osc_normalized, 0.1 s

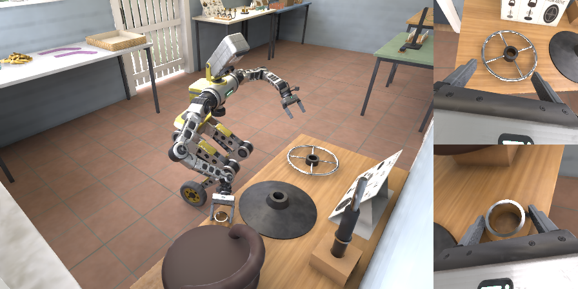R 328 -557 20, 23 -79 -57, -96 -28 1, 87. L 477 233 261, 67 -31 -67, -42 -91 0, 110. Base. Camera 759 -1369 1094, -39 73 -56, 89 46 -3

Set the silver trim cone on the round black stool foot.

[0.001, 0.000, 0.006, 0.000, 0.000, 0.000, -0.40, 0.000, 0.000, 0.000, 0.000, 0.000, 0.000, -1.00, 0.000, 0.000, 0.000]
